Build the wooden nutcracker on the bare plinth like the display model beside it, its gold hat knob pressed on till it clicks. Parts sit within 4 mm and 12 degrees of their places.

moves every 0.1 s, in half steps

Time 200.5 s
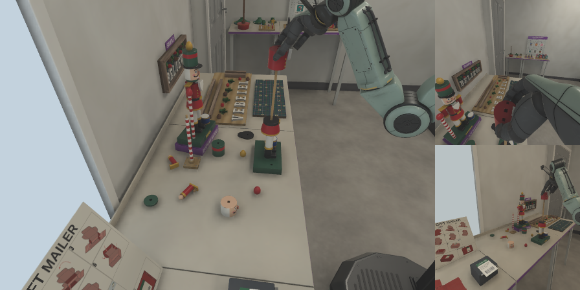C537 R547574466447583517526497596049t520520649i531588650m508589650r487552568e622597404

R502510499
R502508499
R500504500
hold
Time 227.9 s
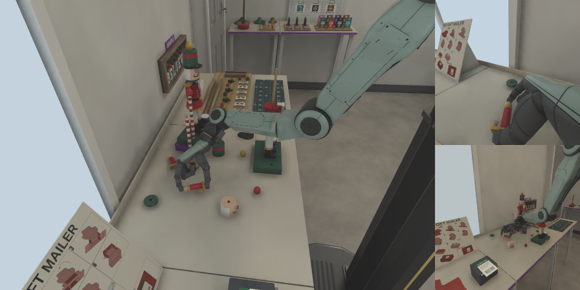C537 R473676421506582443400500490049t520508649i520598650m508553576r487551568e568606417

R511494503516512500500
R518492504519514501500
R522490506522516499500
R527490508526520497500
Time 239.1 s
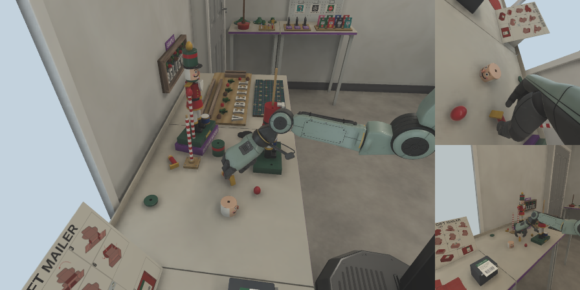C537 R511669429479592534415500448023t520527649i520584650m508553589r487549580e626609397

Rt500501500i500501500m499500500r500499500
Ri500502500r500500501
Rm500500501r500500501
hold
hold
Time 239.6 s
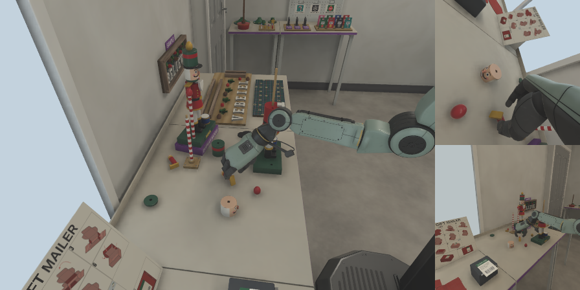C537 R511669429479592533416500446022t519528649i520585650m508552590r487548580e625609397

R496506500
R494512501500502500500
R493518504
R492520507
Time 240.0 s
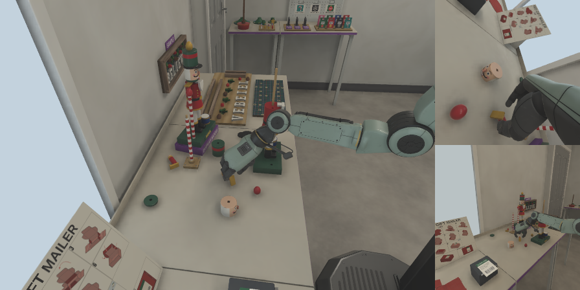C537 R510672429479592533416500446022t519528649i520585650m508552590r487548580e624608398

R493522508
R495524507
R497522506
R497514506
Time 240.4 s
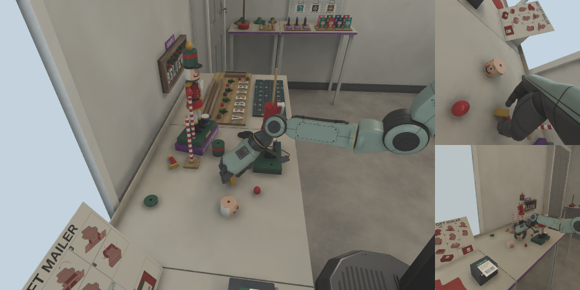C537 R508677431479592533416500447022t519528649i520585650m508552590r487548580e621607399

R497506504
hold
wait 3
Rt500503500i500497500
Rt500505500i500496500
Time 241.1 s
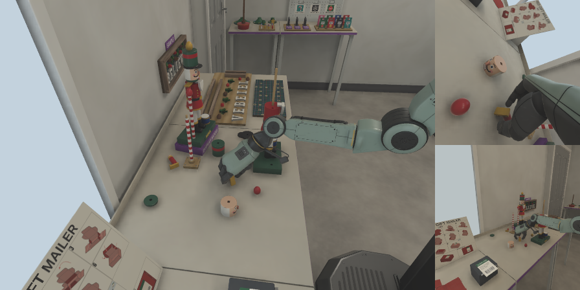C537 R508678432479592533416500446021t520528649i520585650m508552590r487548580e621607399

Ri500496500
Rt500504500i500496500
Rt500504500i501496500
Ri501496500
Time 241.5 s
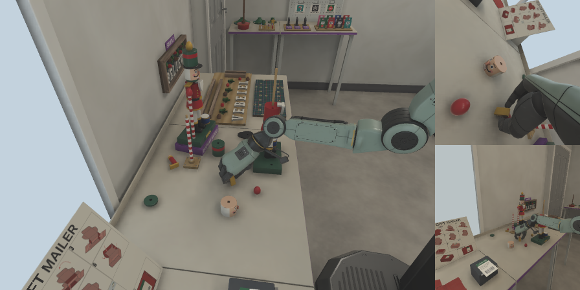C537 R508678432479592533416500446012t520534649i520579650m508552590r487548580e621607399

Rt500503500i501496500
Rt500503500i500496500
Rt500504500i500496500
Rt500504500i500496500
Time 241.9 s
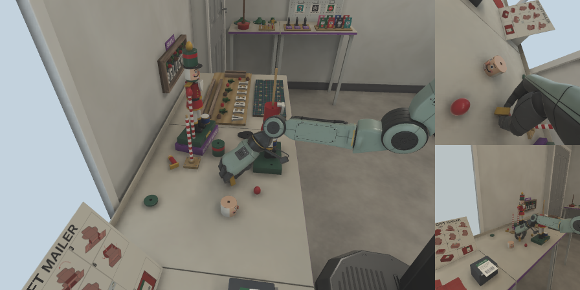C537 R508678432479592533416500446007t520538649i521575650m508552590r487548580e621607399

Rt500502499i500498499r500500499
Rt500507498i501492498m500500497r500500497
Rt501513496i502487496m500499496r500500496
Rt501514496i502486496r500500496
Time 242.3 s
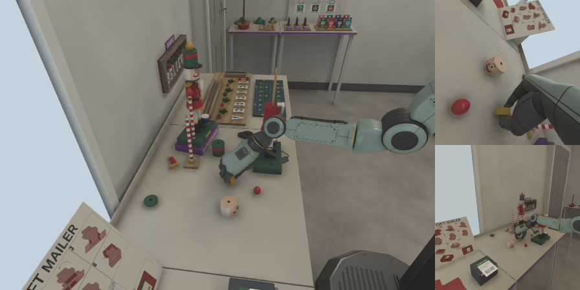C537 R508678432479592533416500446005t520539648i521573650m508552587r487548577e621607399

R500496500t501515496i502486496m500500496r500500496
R500486500m500500496r500500497
R500478500t502515496m500500496r500500497
R500474500i502486495m500500496r500501497
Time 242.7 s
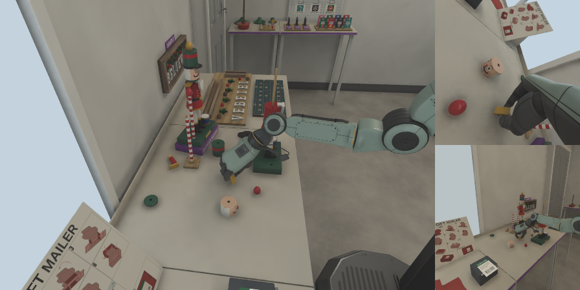C537 R508674432479592533416500446004t519539648i521573650m508552582r487549572e621607399

R500472500499502498500
R500470500496504497500m500500496r500501497
R498468501494504497500
R499466503493506495500
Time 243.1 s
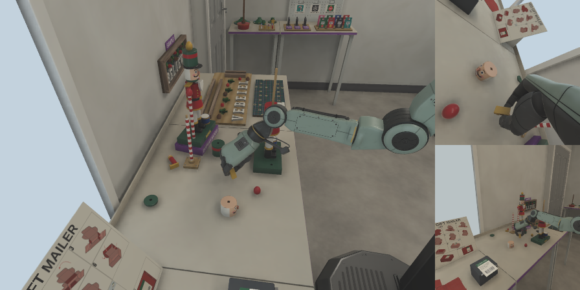C537 R508667432481593531414500449004t519539648i521573650m508552578r487550569e621607399

R500460504492508493500m500501498r500502498
R501454506489508492500
R502448508487510493500
R503442510486512492500
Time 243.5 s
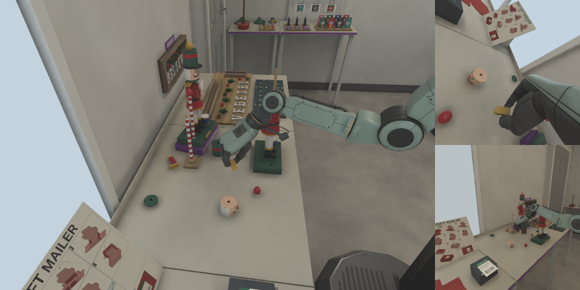C537 R509657433488596524411500455005t519539648i521573650m508553576r487552567e619606401

R505432513484512491500
R507422517478514489500
R511414524475516488500
R514408533473518488500
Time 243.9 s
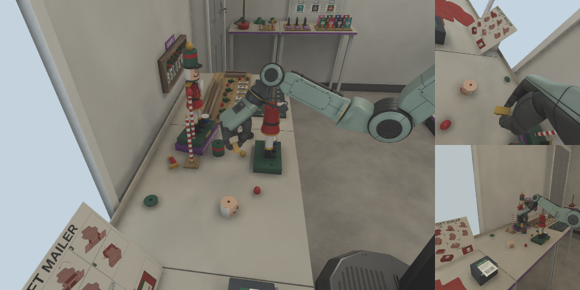C537 R511639436497600508406500465005t519539648i521573650m508553576r487552567e614602406

R517408543471520489500
R519410551471520489500
R521416559469518490500
R523422567468516492500
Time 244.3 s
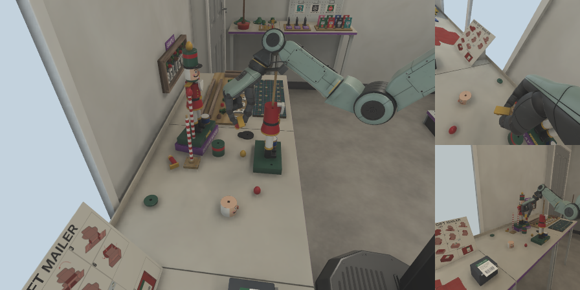C537 R516620447504599485402501479005t519539648i521573650m508553576r487552567e608596418

R531432577468516492500
R536444583468516492500
R545460587469516494500
R554476587469518494500
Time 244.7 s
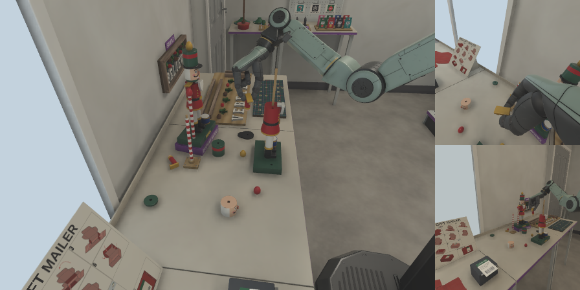C537 R525609464505592461400501491005t519539648i521573650m508553576r487552567e608587433

R562494580469518497500
R569508572470516498500
R569520560470518498500
R564526547470518498500
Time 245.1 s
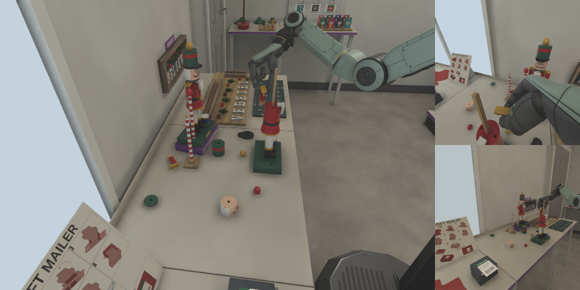C537 R540611478499580440400502505005t519539648i521573650m508553576r487552567e616584444

R553528535470516500500
R538524523475516500500
R522518511482512501500
R511512503487508501500
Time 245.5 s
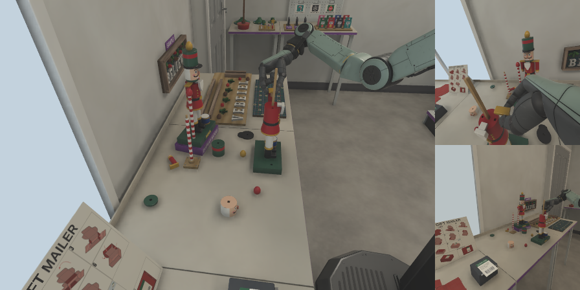C537 R547615482491568427401503515005t519539648i521573650m508553576r487552567e623585447

R503506501493506499500
hold
hold
hold
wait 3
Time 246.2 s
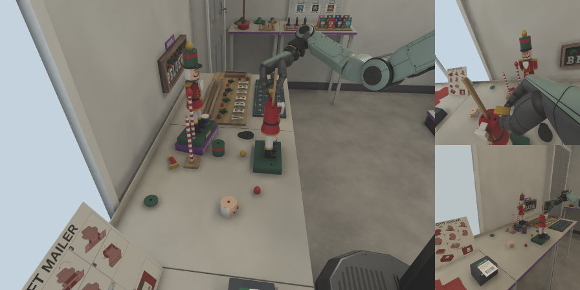C537 R547615482490567426401503517005t519539648i521573650m508553576r487552567e624586447

R500500500498500501500
hold
hold
R503500496505502502500
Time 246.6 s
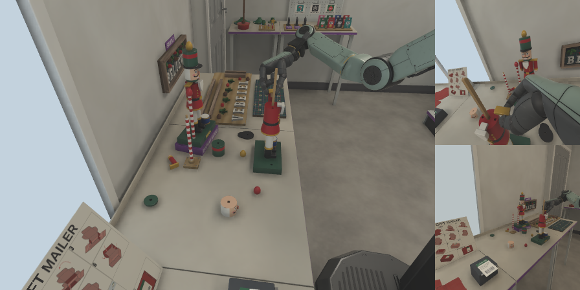C537 R547615482489566426401503517005t519539648i521573650m508553576r487552567e624585447

R504498491510502501500
R507496483514504501500
R507496480517506502500
R507500485514504501500
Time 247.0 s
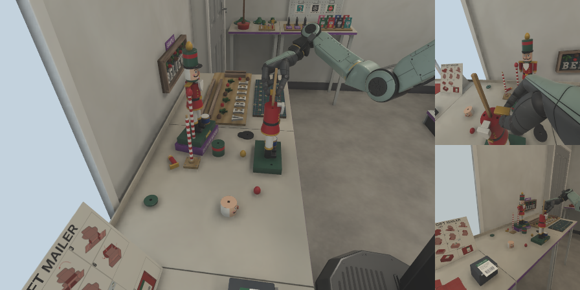C537 R549615479486574435402499520005t519539648i521573650m508553576r487552567e627592441

R503502489510502501500
R500508496
R500514500
R500512500500500500500
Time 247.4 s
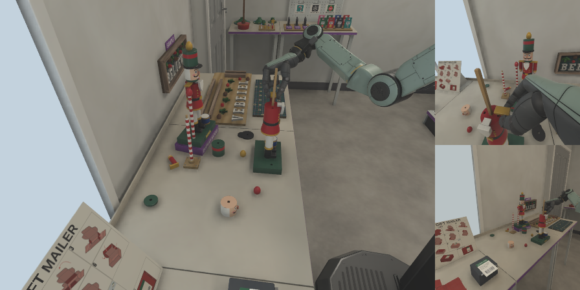C537 R549617478485576437402499521005t519539648i521573650m508553576r487552567e628594438

R502510499
R502510499
R500508500
R500504500
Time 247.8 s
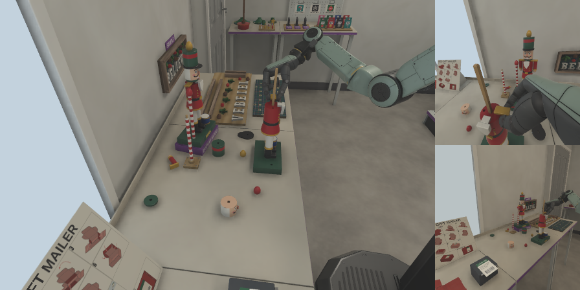C537 R549619478485576437402498521005t519539648i521573650m508553576r487552567e628594437

hold
R500500500
hold
R500500500
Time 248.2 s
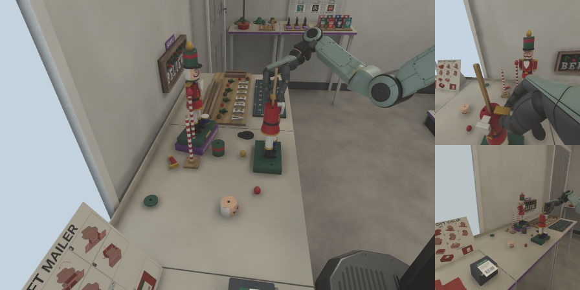C537 R549619478485576437402498521005t519539648i521573650m508553576r487552567e628595437

R500506500
R500512500
R500512500
R500510500
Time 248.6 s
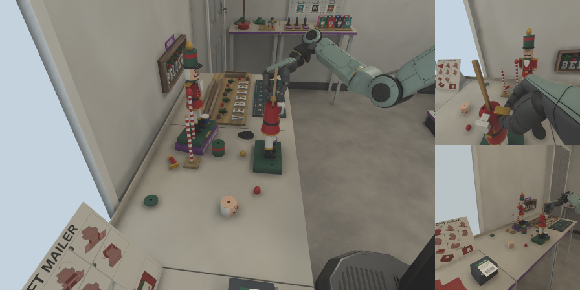C537 R549622478485576437402498521005t519539648i521573650m508553576r487552567e628595437

Rt503515496i502487496m500501500
hold
hold
Rt501508498i501493498
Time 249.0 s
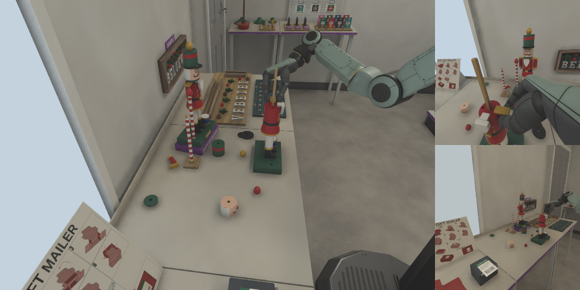C537 R549622478485576437402498521005t520539649i521573650m508554576r487552567e628595437

Rt499500500i500499500m500499500
Rt500499500i500501500
hold
Rt500499500
Ri500501500
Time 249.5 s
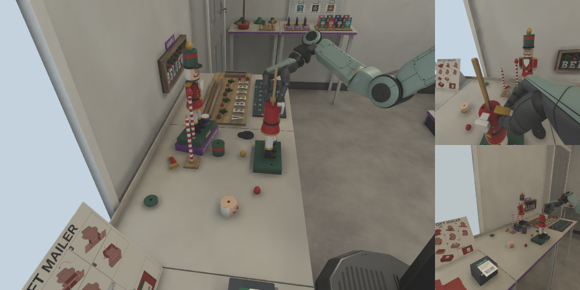C537 R549622478485576437402498521008t520537649i521575650m509553576r487552567e628595437

Rt500495500i499505500m500500501r500500501
Rt500495500i499506500m500498504r500498505
Ri499504500m500499508r500497508
Ri500501500m500500506r500497508
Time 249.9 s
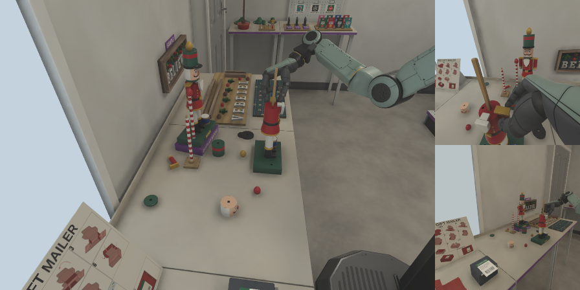C537 R549622478485576437402498521015t520532649i520581650m509551580r487549572e628595437

Rm500500503r500499506
Rm499500503r500500504
hold
Rm500500503
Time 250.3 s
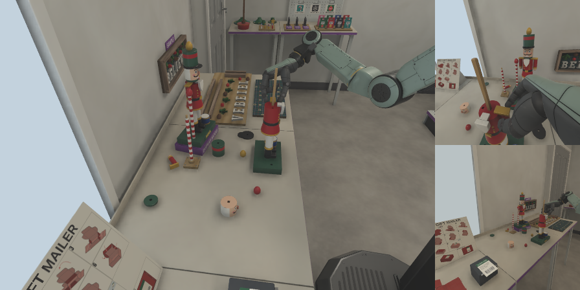C537 R549622478485576437402498521015t520532649i520581650m508552585r487548579e628595437

R501496506m500500503r500500501
R503492519
R506490528m500501502
R507492530m500501502
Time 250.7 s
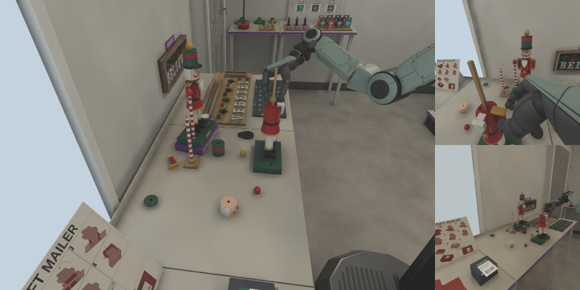C537 R550621482485576437402498521015t520532649i520581650m508552588r487548580e628593440

R505494522
R500496509
hold
R499500498
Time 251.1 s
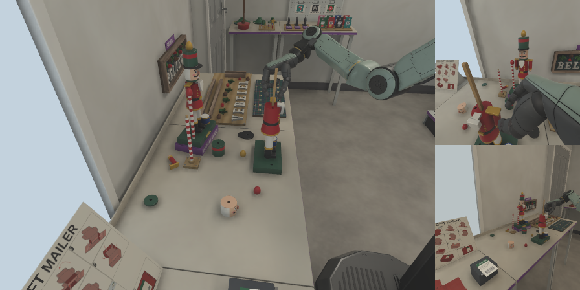C537 R550620485485576437402498521015t520532649i520581650m508552589r487548580e628591442

hold
R500496500504500498500t500497500i500503500
R497486499508500498500t500494500i499506500
R487474493515498499500t500491500i499509500
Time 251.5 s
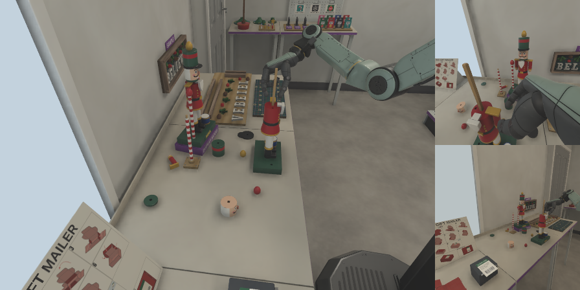C537 R550618485486578439402499521020t519529649i520584650m508552589r487548580e627591442

R474462487523496496500t500490500i499510500
R454452479530496493500t500489500i500511500
R430448472533496493500t500489500i500511500
R413448466533498493500t500489500i500511500
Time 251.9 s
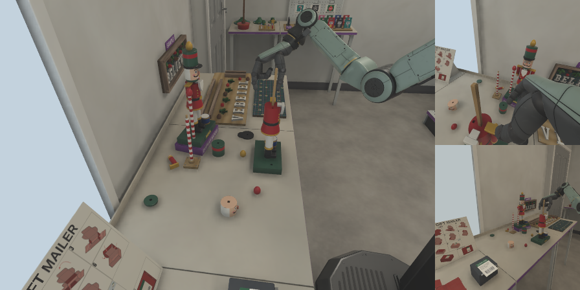C537 R540609482491590457402499518040t519516649i520597650m508552589r487548580e621591438

R405452463531500494500t500489500i500510500
R402460463528504496500t500489500i500510500
R402470458525508495500t500492500i500507500
R403484455522514495500
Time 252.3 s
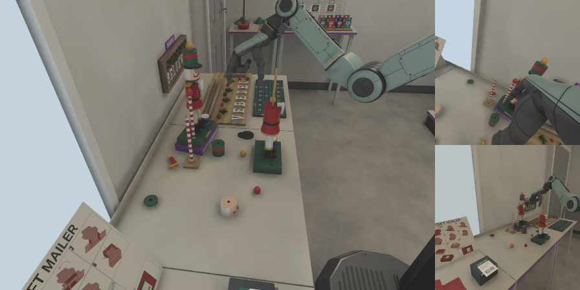C537 R519601474495597477402500521060t519502649i519610650m508552589r487548580e607587433

R410504451522520495500
R424522453520522496500
R444540456516524496500
R465544465512524498500
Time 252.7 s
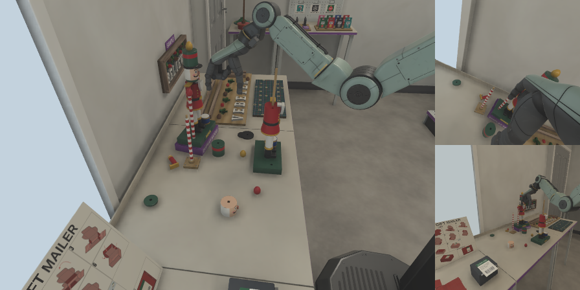C537 R502605465497600492407500536062t519501649i519611650m508552589r487548580e598587422

R483538477509518500500
R493524488504510500500
R498510496
hold
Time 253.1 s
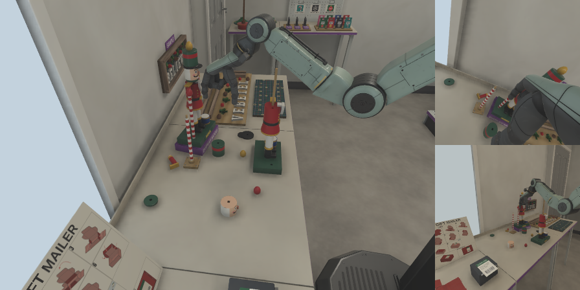C537 R499610462497600496410499544062t519501649i519611650m508552589r487548580e598589417

hold
hold
B503500500
B511500500
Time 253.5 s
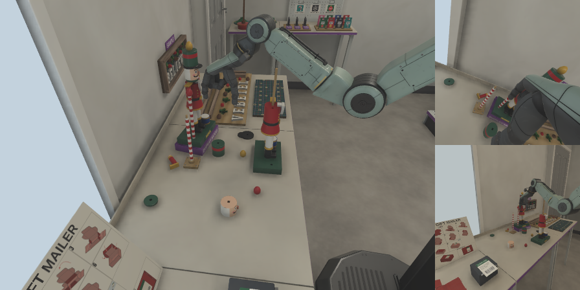C537 R499610462497600496410499544062t519501649i519611650m508552589r487548580e598589417

B522500500
B534500500
B543500500
B550500500
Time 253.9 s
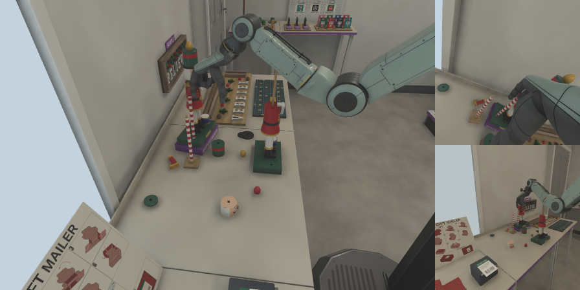C537 R486610465497600496410499544062t519501649i519611650m508552589r487548580e584589420

R497502499 B554500500
B555500500
B554500500
B551500500
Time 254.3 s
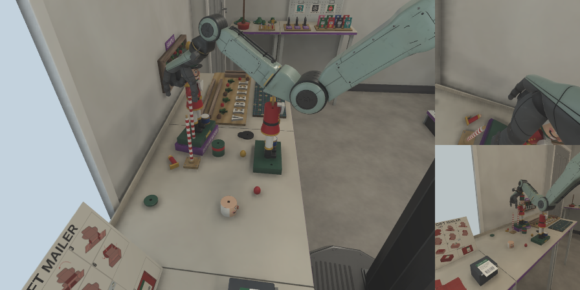C537 R462610470497600496410499544062t519501649i519611650m508552589r487548580e561589425

B545500499
B536500499
B526500500
B514500500
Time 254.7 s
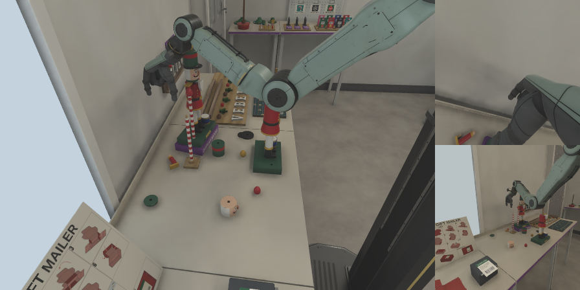C537 R445611474498600496410500544062t519501649i519611650m508552589r487548580e545589428

hold
hold
hold
hold
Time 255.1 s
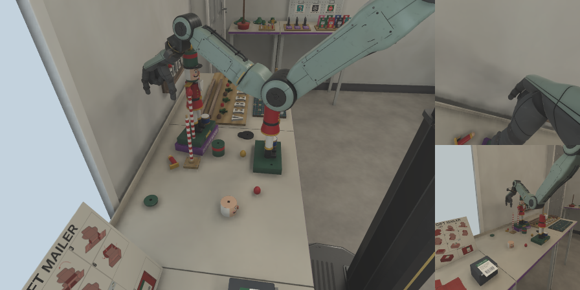C537 R445610474497600496410499544062t519501649i519611650m508552589r487548580e544589429

hold
hold
hold
hold
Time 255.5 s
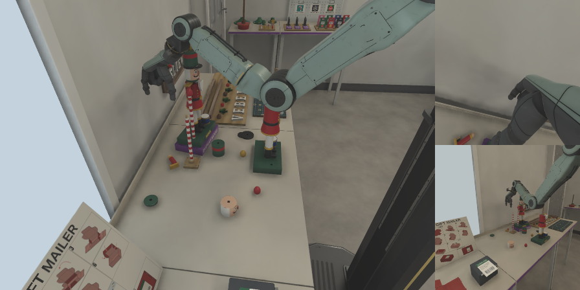C537 R445610474497600496410499544062t519501649i519611650m508552589r487548580e544589429

R502502499
R500516500e500516500
R498534501e500534500
R500544500e500542500
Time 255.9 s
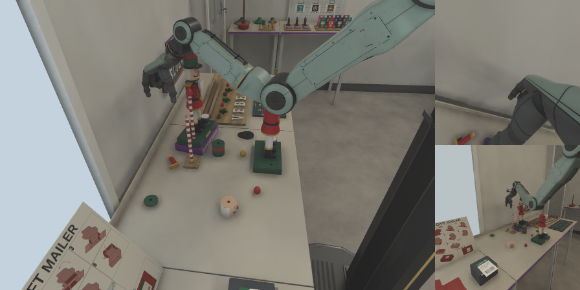C537 R445614474497600496410499544062t519501649i519611650m508552589r487548580e544593429

R500540500e500540500
R500532500e498536501
R500518500e498522501
hold
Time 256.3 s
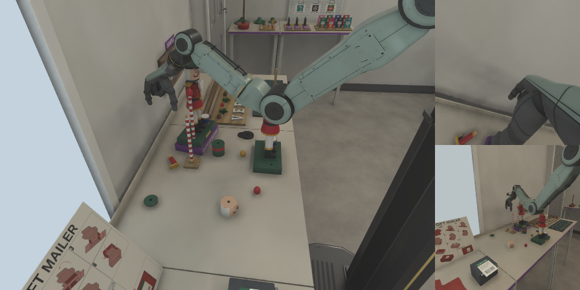C537 R445621474497600496410499544062t519501649i519611650m508552589r487548580e544600429

hold
hold
hold
R497512495502504499500
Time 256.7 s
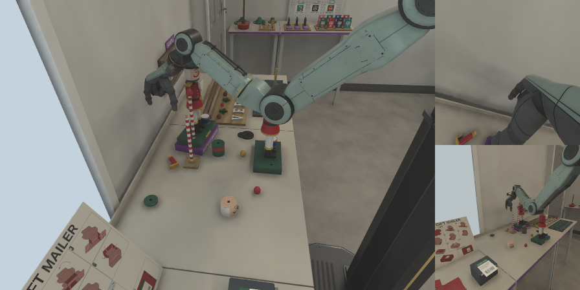C537 R445621474497600496411499545062t519501649i519611650m508552589r487548580e544600429

R495526487504510498500
R493544479505516497500
R492560473509520495500
R494578472511524494500
